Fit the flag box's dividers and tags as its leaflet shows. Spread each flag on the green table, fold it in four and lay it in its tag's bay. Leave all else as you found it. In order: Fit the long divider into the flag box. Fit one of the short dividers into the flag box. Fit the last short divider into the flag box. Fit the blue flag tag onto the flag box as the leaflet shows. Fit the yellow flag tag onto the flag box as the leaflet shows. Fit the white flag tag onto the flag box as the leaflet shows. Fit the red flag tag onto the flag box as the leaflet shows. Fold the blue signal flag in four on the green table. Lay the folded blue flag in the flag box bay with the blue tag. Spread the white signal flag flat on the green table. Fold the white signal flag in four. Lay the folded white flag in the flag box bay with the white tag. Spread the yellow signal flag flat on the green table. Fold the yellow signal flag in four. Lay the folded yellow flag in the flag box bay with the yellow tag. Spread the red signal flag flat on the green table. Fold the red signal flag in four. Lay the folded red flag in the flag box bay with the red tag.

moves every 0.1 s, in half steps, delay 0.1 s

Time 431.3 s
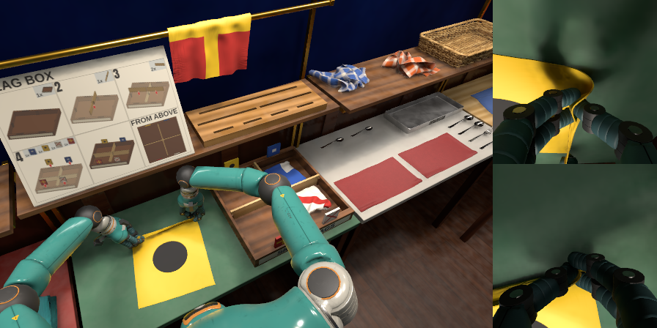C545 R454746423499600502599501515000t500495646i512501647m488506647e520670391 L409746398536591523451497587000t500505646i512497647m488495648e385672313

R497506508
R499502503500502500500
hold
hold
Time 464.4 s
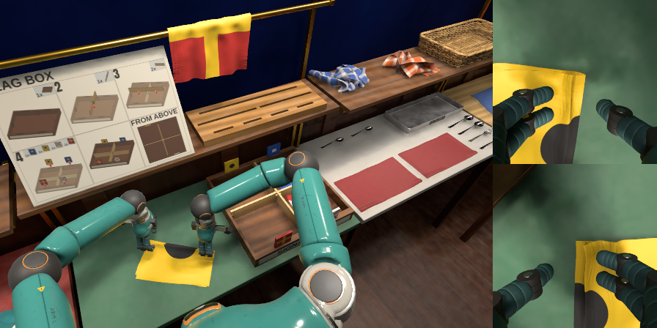C545 R473738390500600509498509400042t500470645i512529647m488529646e541648396 L422738391500600509502491600041t500530646i512471647m488471647e392654321

R499480492496470500500 L500480440497470499500
R495480493496470501500 L500480440497470499500
R495478493498470501500 L503478441497470497500e476468471
R495478493497470499500 L505478442495470498500
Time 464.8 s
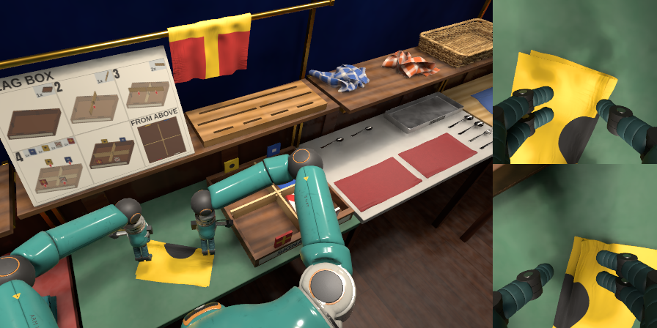C545 R473734389499600507520507402042t500470645i512529647m488529646e542646396 L422734378498600508480492598041t500530646i512471647m488471647e385648314

R493478492497472499500 L505478442495470498500
R493482492497472499500 L507484441495472498500
R491480493497472499500 L508482448497474499500
R491482493497476499500 L508482454497476499500
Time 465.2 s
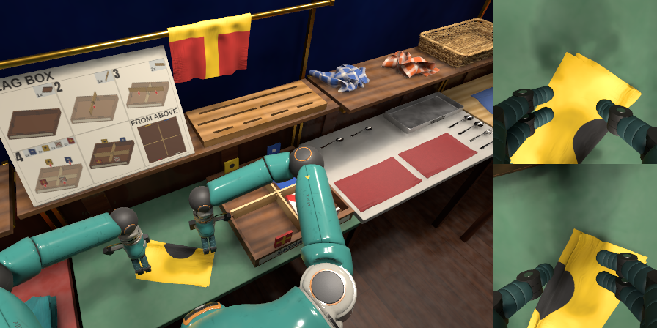C545 R471729387498600504540505409042t500470645i512529647m488529646e542644396 L424729366498600505460495591041t500530646i512471647m488471647e381643308

R492486495497482499500 L505486464497480499500
R494490496498486501500 L504490473497486499500
R497494499500492500500 L502494484
Le502492499
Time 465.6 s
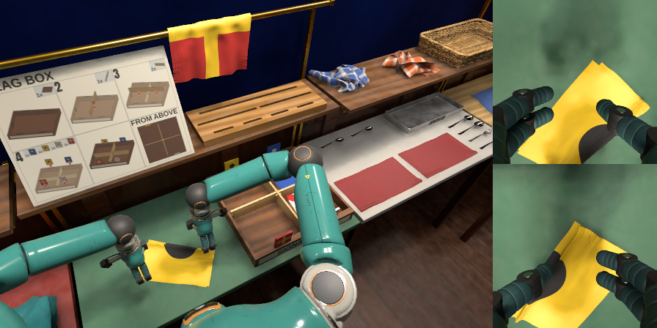C545 R470726386498600503552503415042t500470645i512529647m488529646e541644395 L425726359498600503448496585041t500530646i512471647m488471647e379641305

R500500500
L501500502500498500500
hold
hold
